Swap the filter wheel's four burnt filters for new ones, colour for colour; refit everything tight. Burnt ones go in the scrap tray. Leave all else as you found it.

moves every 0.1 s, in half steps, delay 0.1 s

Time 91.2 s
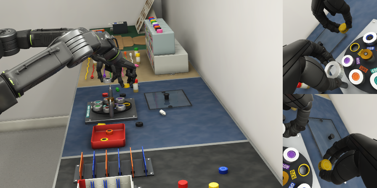C517 R476622689500600500578500563019t513522604i520554605m505554604r492536547l482535542e442567601 L457622709500600500400500509029t513482605i520441605m505441605r492464547l481465542e359578714

hold
hold
hold
hold
hold
R496518499
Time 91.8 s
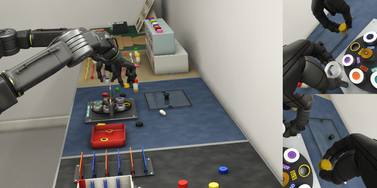C517 R476622689500600500578500563019t513522604i520554605m505554604r492536547l482535542e442567601 L456622709500600500400500509029t513482605i520441605m505441605r492464547l481465542e359578714

R493538503e509536508
R491560506
R492572509
R493568507500498500500
R492556504
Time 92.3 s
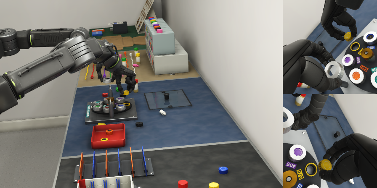C517 R475632691500600500578500562019t513522604i520554605m505554604r492536547l482535542e443573602 L457622709500600500400500509029t513482605i520441605m505441605r492464547l481465542e359578714

R494540501
R497528498
R499514497
R499506497
hold
